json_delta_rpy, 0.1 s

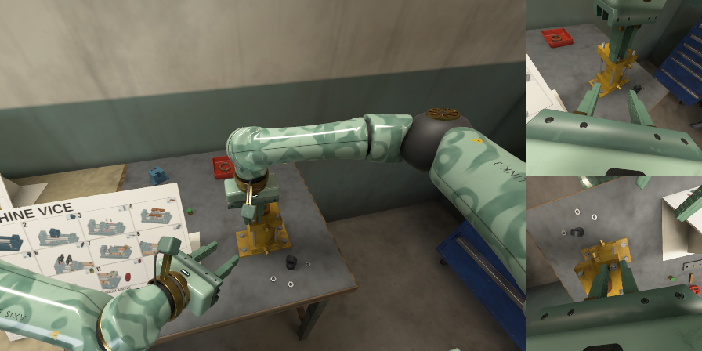R 451 -65 167, 0 1 -100, 2 100 1, 21. L 368 16 173, 62 -62 -48, -71 -71 0, 48. Base. Head -13 44. Camera 127 -18 620, 71 -16 -69, -22 -98 0

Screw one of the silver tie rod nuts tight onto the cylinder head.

{"right": {"position": {"x": -0.4, "y": 0.3, "z": -0.1}, "rotation": {"roll": 0.0, "pitch": 0.0, "yaw": 12.5}}}
